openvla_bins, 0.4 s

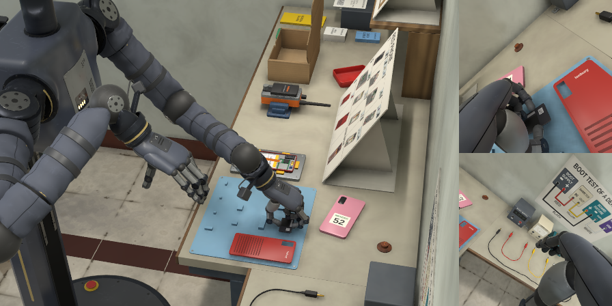R -108 67 1511, 4 79 61, 97 12 -21, 96, tips 15 -12 123, 21 106 124, 4 106 125, -13 107 122, -28 104 102. L 145 187 1933, 4 79 61, -97 -12 22, 15, tips 17 -25 107, 17 -66 108, 7 -44 71, -10 -41 63, -21 -39 57. Base. Camera 1339, -4 -79 -61

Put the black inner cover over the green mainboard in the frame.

128 128 128 128 128 128 255 128 128 128 128 128 128 128 128 128 128 128 128 128 128 128 128 126 126 128 128 128 32 128 128 128 128 128 128 128 128 127 128 128 128 128 127 127 128 128 128
